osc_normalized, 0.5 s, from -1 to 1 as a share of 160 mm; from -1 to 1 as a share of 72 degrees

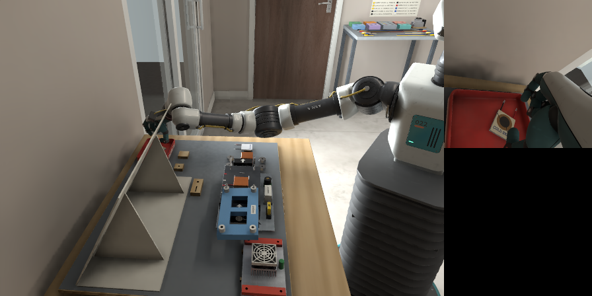R 424 -796 881, 0 -13 -99, 1 -99 13, 28, tips 16 17 107, 16 76 108, 6 44 72, -10 40 63, -22 41 56. Base. Camera 1073 49 1466, -66 -54 -52, -62 78 -2

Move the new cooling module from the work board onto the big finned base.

[-0.001, 0.004, 0.062, 0.000, 0.000, 0.000, 0.42, 0.000, 0.000, 0.000, 0.000, 0.000, 0.000, 0.000, -0.001, 0.009, 0.000, 0.001, 0.000, -0.001, -0.001, 0.011, 0.000, 0.000, 0.000]
